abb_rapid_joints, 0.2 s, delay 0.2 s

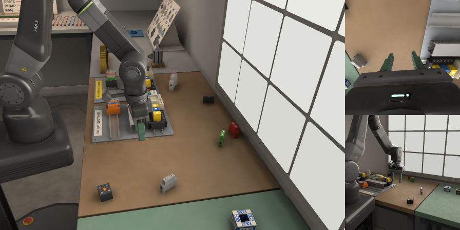R joints 23 30 110 2 37 -16, 382 -204 937, 5 0 -100, 14 99 1, 50. Torso joints 493. Base. Camera 135 -936 1494, 37 76 -54, 90 -43 3
MoveAbsJ [23.1,30.1,110.0,1.9,37.1,-16.3], vmax, fine, tool0;
g_MoveTo 49.7;
Set_torso [492.7];
Set_base [0.0,0.0,0.0];

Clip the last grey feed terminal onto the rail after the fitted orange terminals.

MoveAbsJ [33.3,36.8,99.2,-0.2,42.4,6.8], vmax, fine, tool0;
Set_base [-0.1,-0.1,0.0];
